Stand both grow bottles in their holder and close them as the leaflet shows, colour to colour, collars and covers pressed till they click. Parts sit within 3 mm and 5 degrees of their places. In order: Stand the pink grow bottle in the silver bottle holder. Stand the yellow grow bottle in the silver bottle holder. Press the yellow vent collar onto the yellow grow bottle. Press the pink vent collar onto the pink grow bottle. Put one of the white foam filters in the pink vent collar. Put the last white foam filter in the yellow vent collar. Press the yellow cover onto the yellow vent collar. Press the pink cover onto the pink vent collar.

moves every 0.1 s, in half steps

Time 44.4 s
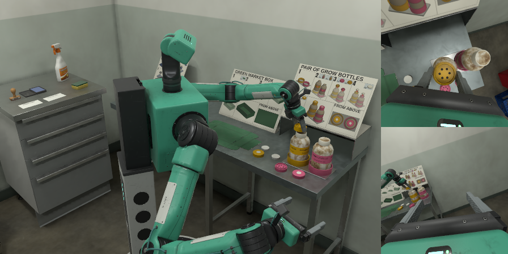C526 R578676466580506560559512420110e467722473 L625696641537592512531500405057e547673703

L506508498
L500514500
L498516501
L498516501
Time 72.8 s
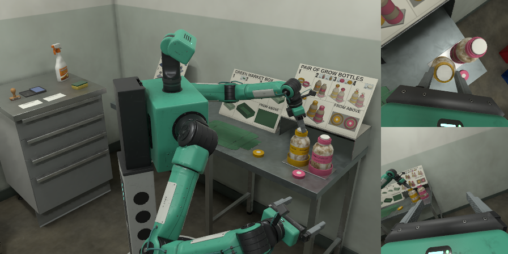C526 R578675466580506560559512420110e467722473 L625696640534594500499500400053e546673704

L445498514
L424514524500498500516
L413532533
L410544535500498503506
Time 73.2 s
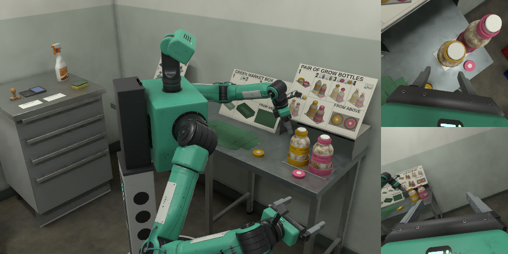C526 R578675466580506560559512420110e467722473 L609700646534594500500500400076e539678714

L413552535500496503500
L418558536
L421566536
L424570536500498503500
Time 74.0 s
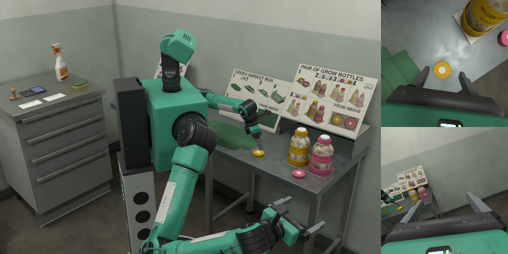C526 R578675466580506560559512420110e467722473 L580729659532595501504500400076e510692732

L484528508
L494508502
hold
hold
hold
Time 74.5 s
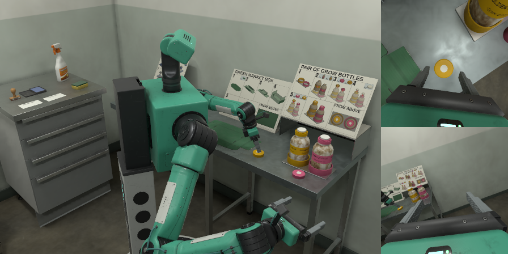C526 R578675466580506560559512420110e467722473 L579731659532595501504500400076e508694733

L501510502
L504522502
L507532502
L508536501
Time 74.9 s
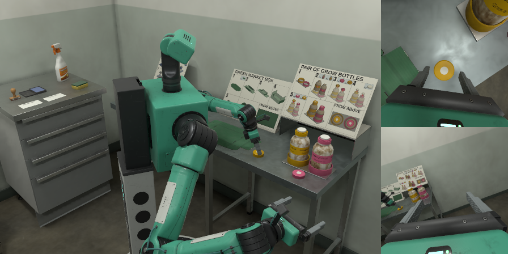C526 R578675466580506560559512420110e467722473 L580736660532595501504500400076e507696732

L506530501
L500518500
L498506501
hold
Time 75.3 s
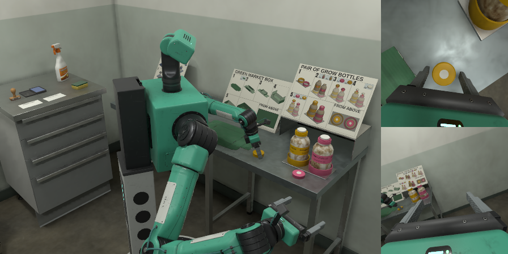C526 R578675466580506560559512420110e467722473 L581741660532595501504500400076e506698732

hold
L498498501500498500466
L498500501
hold
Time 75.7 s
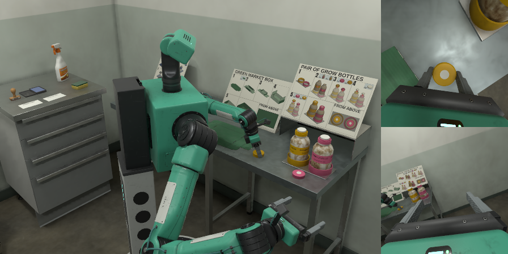C526 R578675466580506560559512420110e467722473 L581741660532595502505500400058e507698732

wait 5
L496500501
hold
hold
L498500501
hold
L498498501
L503486500
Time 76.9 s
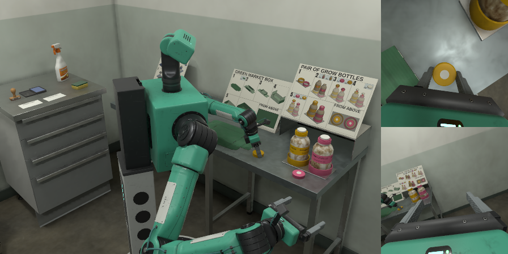C526 R578675466580506560559512420110e467722473 L581741660532595501505500400057e506698732

L507468496
L520444489500502500500
L530428483
L538418477500502500500
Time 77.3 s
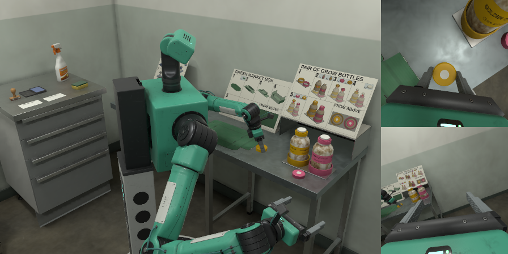C526 R578675466580506560559512420110e467722473 L586730657532595501504500400057e513694730

L541416477500504500500
L543416477
L545416476499502498500
L547416475500504497500
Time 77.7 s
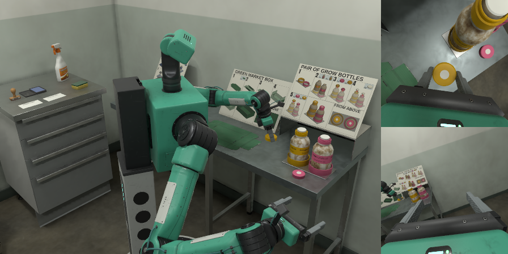C526 R578675466580506560559512420110e467722473 L595712652532595500502500400057e525686724

L547418475
L551422474500502500500
L557428474500502500500
L558446476
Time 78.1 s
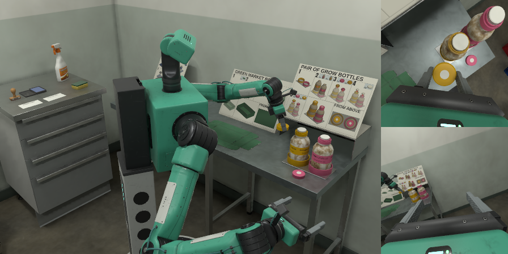C526 R578675466580506560559512420110e467722473 L607695646532595500499500400057e538677715

L558464479499502498500
L544484485
L529496492500500497500
L513500497
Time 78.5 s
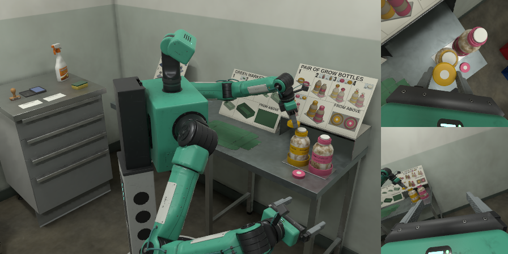C526 R578675466580506560559512420110e467722473 L618691642532595500499500400057e544672709

hold
hold
hold
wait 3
L509498498
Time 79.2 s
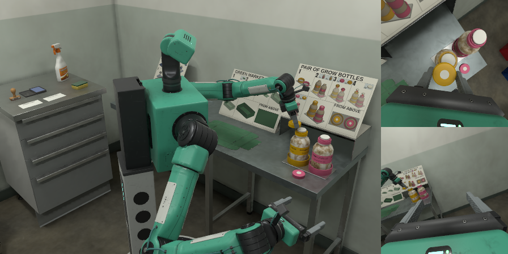C526 R578675466580506560559512420110e467722473 L618691642533595500499500400057e544672708

L520498496
L527500496
L529502494
L523504494
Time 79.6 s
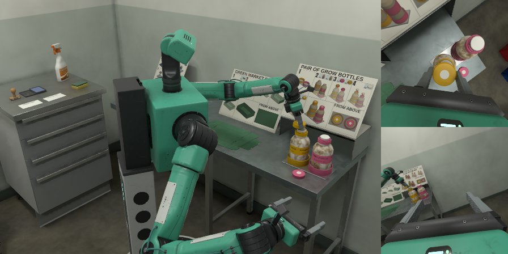C526 R578675466580506560559512420110e467722473 L624691641532595500499500400057e546671705

L516506497
L507508499
L501512502
L498514501
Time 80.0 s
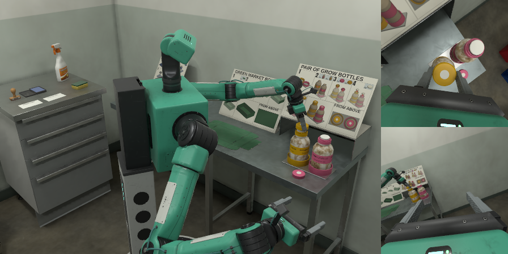C526 R578675466580506560559512420110e467722473 L627694640533595500499500400057e547672703

L497516500
L497516500
L497516503
L497516503
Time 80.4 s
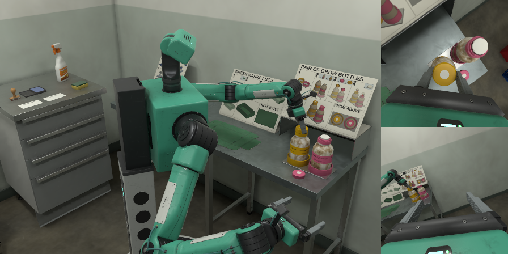C526 R578675466580506560559512420110e467722473 L627697640533595500499500400057e547674704

L498514501
L498514501
L498512501
L498506501
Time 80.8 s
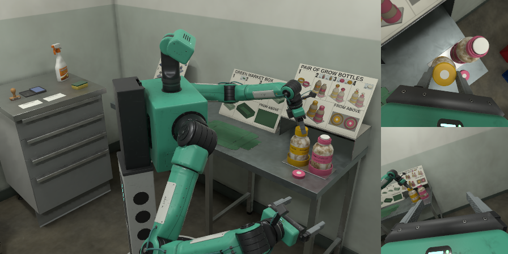C526 R577675466580506560559512420110e467722473 L627698640533594500499500400057e546674704

L498500501500500503514
L498496501501500502512
L498496501500500500500
hold
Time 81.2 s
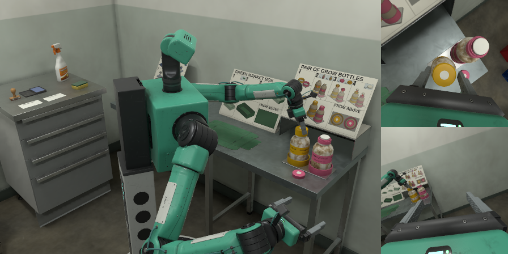C526 R578675466580506560559512420110e467722473 L627698640532595500499500400069e547674704

hold
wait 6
L496496501
hold
hold
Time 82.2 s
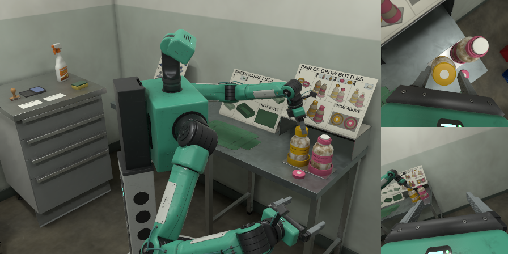C526 R578675466580506560559512420110e467722473 L627697640532595500499500400069e547674704

hold
L483488498
L464478494
L445480483500502497500
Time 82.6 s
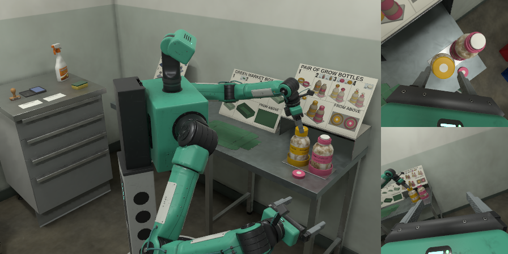C526 R578675466580506560559512420110e467722473 L622694639533594499499500400069e546673705

L432490470500502497504
L439506454500502497500
L459522443500504497507
L478544432499506496500
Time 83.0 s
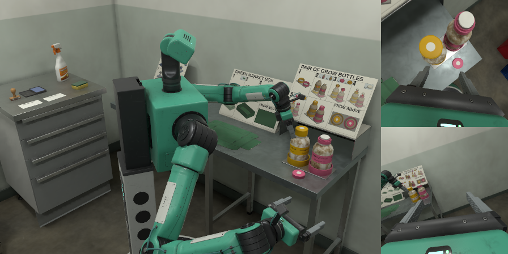C526 R578675466580506560559512420110e467722473 L611697628536593499496500400076e545676704

L494562430499506496500
L508576434499506496500
L518584444499506493500
L521592457499504493500
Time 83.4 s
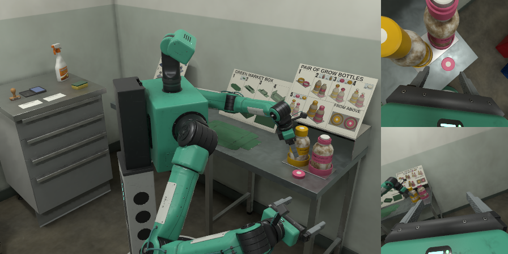C526 R578675466580506560559512420110e467722473 L614715614539592497492500400076e547684696

L520592468498504494500
L516578482499504496500
L511560494
L506532501
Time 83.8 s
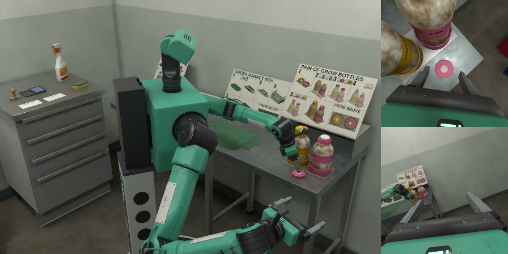C526 R578675466580506560559512420110e467722473 L617731610541591496490500401076e546692691

hold
hold
hold
hold
L501508502
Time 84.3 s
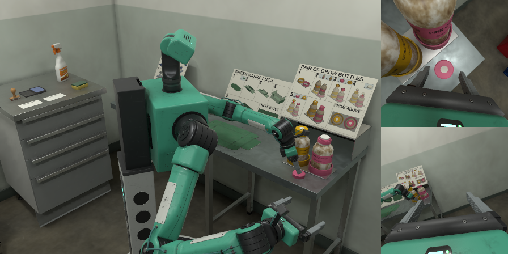C526 R578675466580506560559512420110e467722473 L618732610541591496490500401076e546692691

L503522500
L506530501
L507532499
L506526501
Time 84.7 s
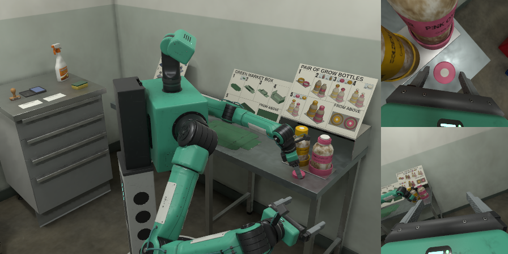C526 R578675466580506560559512420110e467722473 L619739610541591496490500401076e545695690

L500516500
L498506501
hold
hold
L497498500499500498466
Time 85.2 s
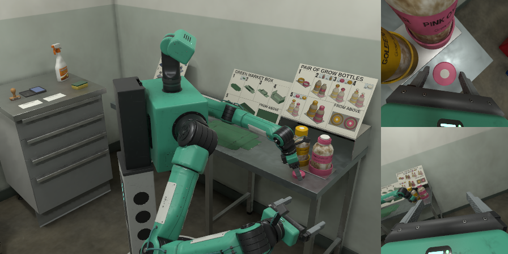C526 R578675466580506560559512420110e467722473 L620740610541591496490500401076e545696689

hold
L498498501500500500500
hold
L498498501
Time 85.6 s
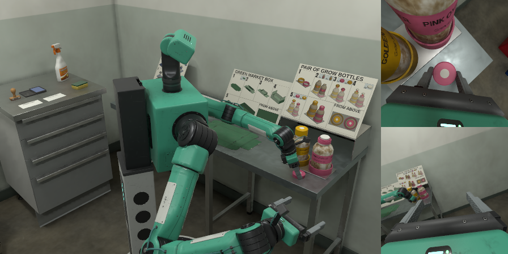C526 R578675466580506560559512420110e467722473 L620740610541591496490500401057e545696689

hold
hold
L498480501
L498458501
L501432502
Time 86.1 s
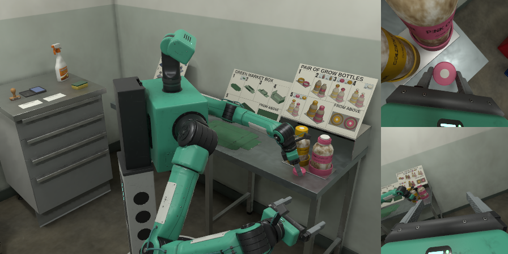C526 R578675466580506560559512420110e467722473 L620734610541591496490500401057e545694690

L503412503500502500500
L507400505
L511398507500502500500
L516396510
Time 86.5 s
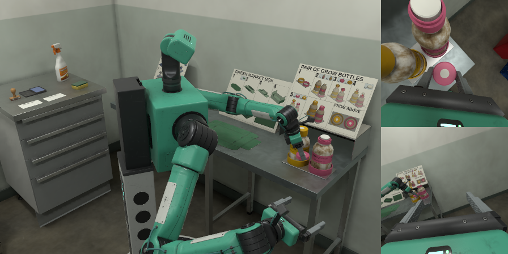C526 R578675466580506560559512420110e467722473 L622713611541591495488500401057e550684691

L521398516500502500500
L531404522500502500500
L537414526
L546438527
